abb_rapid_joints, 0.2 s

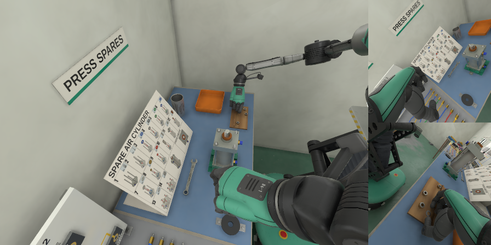R joints 29 46 -36 66 93 -77 -97, 432 -311 3, 0 1 -100, -4 100 1, 14, tips 17 26 106, 18 67 107, 6 44 74, -10 40 66, -22 39 59. L joints 46 87 -30 117 91 -67 6, 438 322 362, 1 0 -100, -91 42 -1, 32, tips 16 -15 108, 16 -79 108, 6 -43 74, -10 -40 66, -21 -39 59. Torso joints 358. Base. Camera 475 452 729, 25 -63 -74, -96 -26 -10
T_ROB_R: MoveAbsJ [28.7,45.8,-35.7,65.9,92.7,-76.9,-97.1], vmax, fine, tool0;
T_ROB_R: g_MoveTo 13.9;
T_ROB_R: Set_thumb [17.4,26.4,106.1];
T_ROB_R: Set_index [17.7,66.8,107.2];
T_ROB_R: Set_middle [5.8,43.8,73.9];
T_ROB_R: Set_ring [-10.1,40.1,65.7];
T_ROB_R: Set_little [-21.7,39.0,59.3];
T_ROB_L: MoveAbsJ [45.7,86.8,-29.6,117.5,90.9,-66.7,5.6], vmax, fine, tool0;
T_ROB_L: g_MoveTo 31.6;
T_ROB_L: Set_thumb [15.9,-14.5,107.6];
T_ROB_L: Set_index [15.8,-78.8,107.7];
T_ROB_L: Set_middle [6.3,-43.5,74.1];
T_ROB_L: Set_ring [-9.5,-39.9,66.1];
T_ROB_L: Set_little [-21.4,-39.1,59.5];
Set_torso [357.9];
Set_base [0.0,0.0,0.0];

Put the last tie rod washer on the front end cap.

T_ROB_R: MoveAbsJ [28.8,45.6,-35.8,65.5,92.6,-76.8,-97.3], vmax, fine, tool0;
T_ROB_R: g_MoveTo 8.0;
T_ROB_R: Set_thumb [17.4,31.4,106.1];
T_ROB_R: Set_index [17.7,62.8,107.2];
T_ROB_R: Set_middle [6.3,43.5,73.5];
T_ROB_R: Set_ring [-10.2,40.3,65.3];
T_ROB_R: Set_little [-21.5,39.0,59.3];
T_ROB_L: MoveAbsJ [45.8,86.6,-29.5,117.4,90.7,-66.9,5.7], vmax, fine, tool0;
T_ROB_L: Set_index [15.5,-78.9,107.7];
T_ROB_L: Set_middle [6.3,-43.5,74.2];
T_ROB_L: Set_ring [-9.6,-39.8,66.1];
T_ROB_L: Set_little [-21.2,-39.1,59.5];
Set_base [0.1,-0.1,0.0];
